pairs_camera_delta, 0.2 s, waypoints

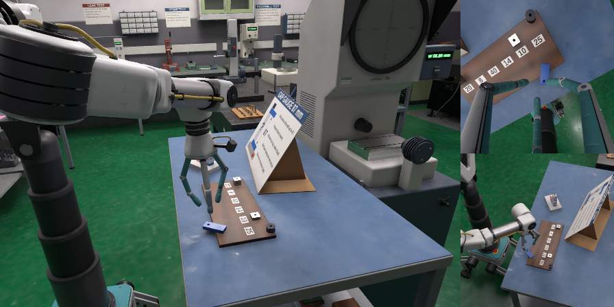R -57 133 792, 9 91 40, -75 33 -57, 43, tips 0 -28 200, 24 14 200, -24 14 199. Base. Camera 498, -3 -92 -38

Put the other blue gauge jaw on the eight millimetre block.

position x=+1 y=+14 z=-15 rotation rx=-1.2 ry=+1.9 rz=+4.3 grip=-1 thumb thumb_x=+0 thumb_y=+0 thumb_z=+0 index index_x=+0 index_y=+0 index_z=+0 middle middle_x=+0 middle_y=+0 middle_z=+0 | base forward=+0 left=+0 turn_left=+0.0
